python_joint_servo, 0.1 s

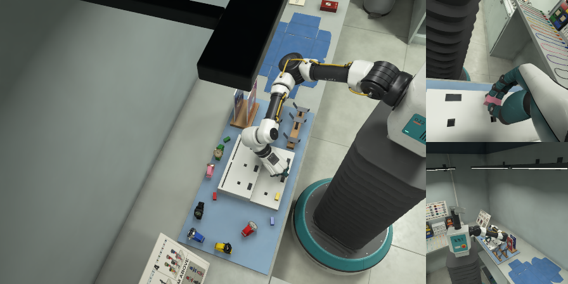R joints -12 65 112 101 -79 -63, 285 -337 89, -18 5 -98, 14 99 3, 10, tips 15 35 124, 24 59 126, 6 60 125, -10 43 56, -22 41 51. Torso joints 450. Base. Camera 870 -93 1397, -34 -36 -87, -63 77 -7
arm.servo_j([-0.206, 1.134, 1.961, 1.767, -1.378, -1.098])
arm.gripper.move(0.010)
arm.move_thumb(0.015, 0.035, 0.124)
arm.move_index(0.024, 0.059, 0.126)
arm.move_middle(0.006, 0.060, 0.125)
arm.move_ring(-0.010, 0.043, 0.056)
arm.move_little(-0.022, 0.041, 0.051)
torso.move(0.450)
base.move(0.000, 0.000, 0.000)

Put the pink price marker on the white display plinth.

arm.servo_j([-0.280, 1.193, 1.951, 1.904, -1.447, -1.394])
arm.gripper.move(0.000)
arm.move_thumb(0.017, 0.047, 0.120)
arm.move_index(0.023, 0.052, 0.124)
arm.move_middle(0.006, 0.055, 0.123)
arm.move_ring(-0.010, 0.042, 0.056)
arm.move_little(-0.021, 0.041, 0.051)
